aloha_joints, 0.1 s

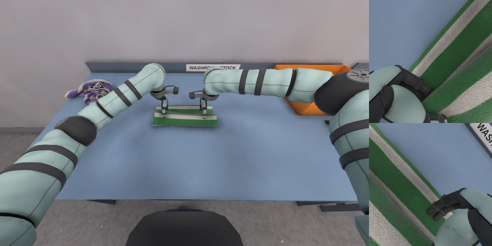R joints 100 45 -90 87 100 -78 89, 586 -89 841, -31 0 -95, 95 0 -31, 61, tips 13 2 104, 18 75 106, 4 76 105. L joints 76 31 -45 74 99 -120 89, 582 94 833, -50 0 -87, -87 0 50, 18, tips 12 -23 105, 18 -54 106, 3 -54 105. Torso joints 172. Base. Head 0 40. Camera 192 0 1278, 60 0 -80, 0 -100 0
[1.322, 0.543, -0.793, 1.293, 1.729, -2.095, 1.550, 0.23, 0.012, -0.023, 0.105, 0.018, -0.054, 0.106, 0.003, -0.054, 0.105, 1.748, 0.791, -1.569, 1.513, 1.744, -1.355, 1.556, 0.75, 0.013, 0.002, 0.104, 0.018, 0.075, 0.106, 0.004, 0.076, 0.105, 0.172, 0.000, 0.000, 0.000, 0.000, 0.700]

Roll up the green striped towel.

[1.321, 0.543, -0.794, 1.293, 1.728, -2.095, 1.550, 0.18, 0.013, -0.026, 0.104, 0.018, -0.052, 0.105, 0.003, -0.052, 0.105, 1.762, 0.838, -1.588, 1.647, 1.567, -1.321, 1.697, 0.75, 0.013, 0.003, 0.104, 0.018, 0.075, 0.106, 0.004, 0.076, 0.105, 0.172, 0.000, 0.000, 0.000, -0.001, 0.700]
